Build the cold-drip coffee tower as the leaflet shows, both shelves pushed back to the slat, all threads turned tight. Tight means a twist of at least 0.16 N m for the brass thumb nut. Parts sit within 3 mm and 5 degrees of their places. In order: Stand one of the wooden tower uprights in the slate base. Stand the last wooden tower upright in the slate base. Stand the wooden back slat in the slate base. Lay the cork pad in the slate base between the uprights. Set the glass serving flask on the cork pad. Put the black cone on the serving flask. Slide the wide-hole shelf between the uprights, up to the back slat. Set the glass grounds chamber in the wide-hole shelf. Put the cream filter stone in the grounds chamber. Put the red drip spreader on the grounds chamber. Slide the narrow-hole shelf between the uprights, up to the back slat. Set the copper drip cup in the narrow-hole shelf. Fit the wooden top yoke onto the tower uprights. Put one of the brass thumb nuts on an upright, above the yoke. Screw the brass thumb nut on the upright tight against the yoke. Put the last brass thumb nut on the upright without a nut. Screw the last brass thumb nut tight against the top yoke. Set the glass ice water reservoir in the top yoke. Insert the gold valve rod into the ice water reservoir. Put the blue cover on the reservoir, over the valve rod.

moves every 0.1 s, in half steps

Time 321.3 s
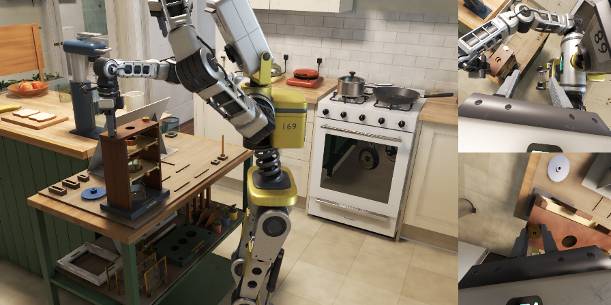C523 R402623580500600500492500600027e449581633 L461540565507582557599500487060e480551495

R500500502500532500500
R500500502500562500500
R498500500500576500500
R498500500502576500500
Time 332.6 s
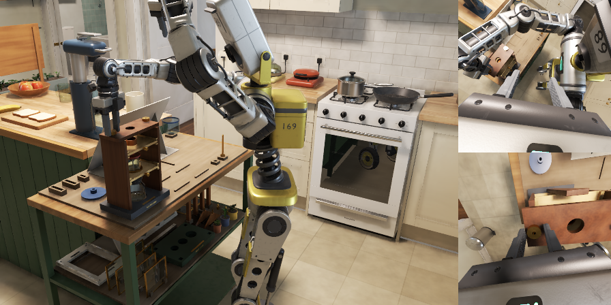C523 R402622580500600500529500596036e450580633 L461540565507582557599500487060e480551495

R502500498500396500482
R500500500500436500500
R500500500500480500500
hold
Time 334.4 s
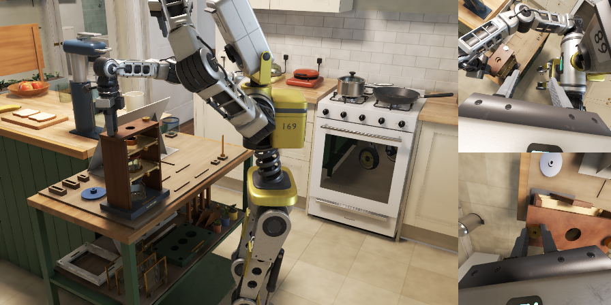C523 R402622580500600500520500598025e450580633 L461540565507582557599500487060e480551495

R500502500500574500500
R500502500500556500500
R500502500500536500500
R500502500500526500500
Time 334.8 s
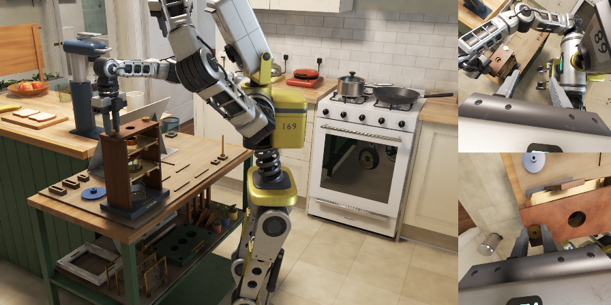C523 R402622580500600500554500584025e450580633 L461540565507582557599500487060e480551495

R500502500500526500500
R500502500500526500500
R500502500500522500500
R500502500500514500500
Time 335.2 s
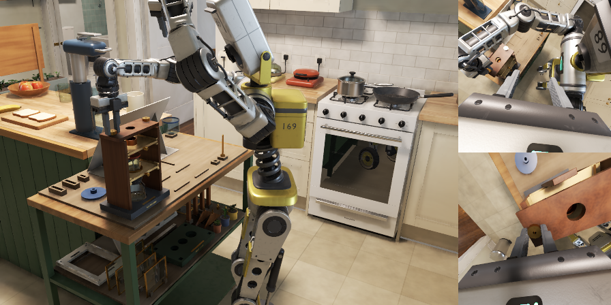C523 R402622580500600500567500574025e450580633 L461540565507582557599500487060e480551495

hold
R500500500
R500500500500498500500
hold
hold
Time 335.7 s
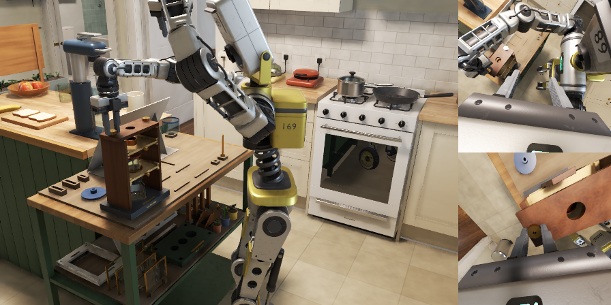C523 R402622580500600500569500573025e450580633 L461540565507582557599500487060e480551495

hold
R500500500500520500500
R500500500500538500500
R500500500500530500500
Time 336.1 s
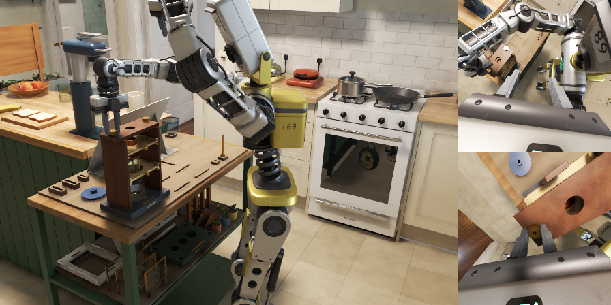C523 R402622580500600500580500560025e450580633 L461540565507582557599500487060e480551495

R500500500500512500500
hold
hold
R500500500500522500500
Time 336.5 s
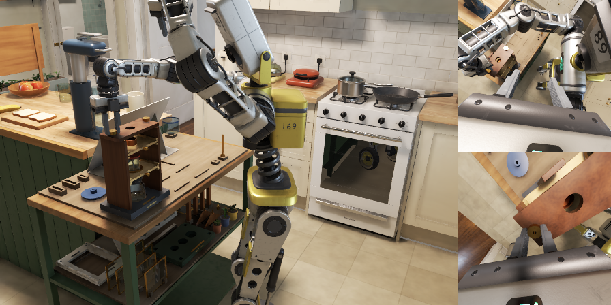C523 R402622580500600500582500557025e450580633 L461540565507582557599500487060e480551495

R500500500500540500500
R500500500500530500500
hold
hold
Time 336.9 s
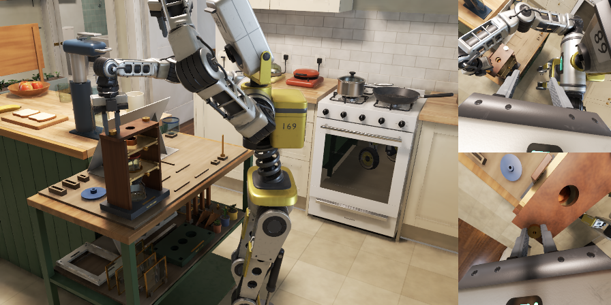C523 R402622580500600499591500542025e450580633 L461540565507582557599500487060e480551495

R500500500500528500500
R500500500500556500500
R500500500500568500500
R500500500500564500500
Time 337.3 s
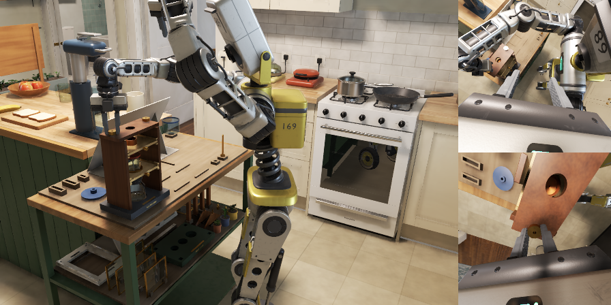C523 R402622580500600499600500505025e450579633 L461540565507582557599500487060e480551495

R500500500500540500500
hold
hold
hold
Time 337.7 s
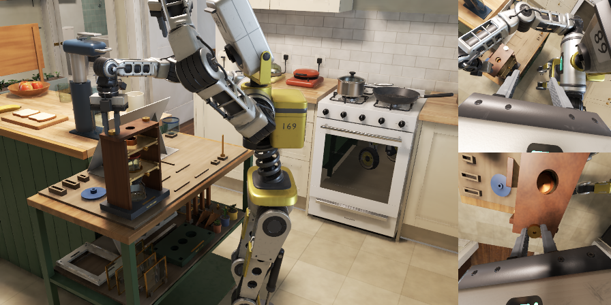C523 R402622580500600499600500493025e450579633 L461540565507582557599500487060e480551495

R500500500500522500500
R500500500500540500500
R500500500500530500500
hold
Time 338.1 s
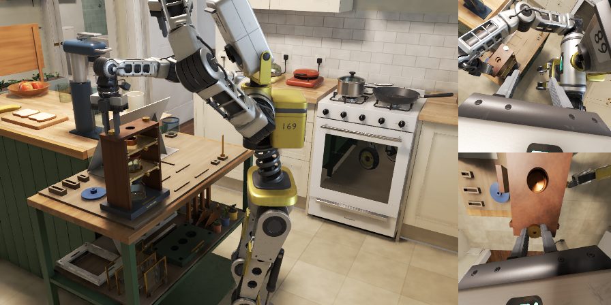C523 R402622580500600499597500475025e450579633 L461540565507582557599500487060e480551495

R500500500500502500500
hold
R500500500500504500500
R500500500500522500500
